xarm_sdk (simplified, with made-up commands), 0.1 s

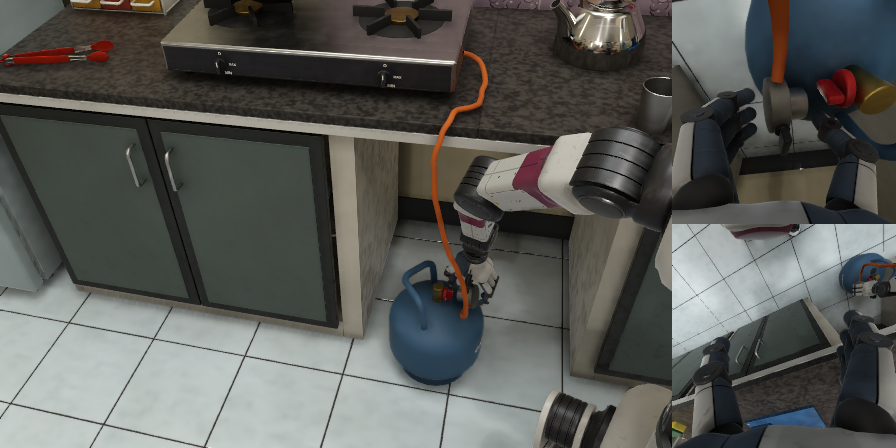R 455 69 933, 0 0 -100, 0 100 0, 126, tips 0 -75 145, 23 74 147, 0 74 147, -23 74 147. L 527 557 277, 13 9 -99, -17 98 6, 65, tips 0 43 145, 23 -41 147, 0 -40 146, -23 -41 147. Camera -555 130 1527, 59 46 -66, 58 -81 -6
right.set_servo_cartesian([455.3, 68.7, 932.7, 179.8, 0.1, 179.8])
right.set_gripper_position(850)
right.move_thumb(0.0, -75.3, 145.1)
right.move_index(23.0, 73.6, 146.7)
right.move_middle(0.0, 73.6, 146.7)
right.move_ring(-23.0, 73.6, 146.7)
left.set_servo_cartesian([527.1, 557.0, 277.1, 176.3, 8.2, -170.6])
left.set_gripper_position(440)
left.move_thumb(0.0, 42.5, 144.9)
left.move_index(23.0, -41.0, 146.6)
left.move_middle(0.0, -40.4, 146.3)
left.move_ring(-23.0, -40.9, 146.5)

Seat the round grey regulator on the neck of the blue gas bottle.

right.set_servo_cartesian([455.4, 68.5, 932.6, 179.8, 0.0, 179.8])
left.set_servo_cartesian([525.1, 558.1, 266.8, 176.1, 8.2, -170.6])
left.set_gripper_position(439)
left.move_thumb(0.0, 42.3, 145.2)
left.move_index(23.0, -40.8, 146.6)
left.move_middle(0.0, -40.6, 146.4)
left.move_ring(-23.0, -40.8, 146.5)
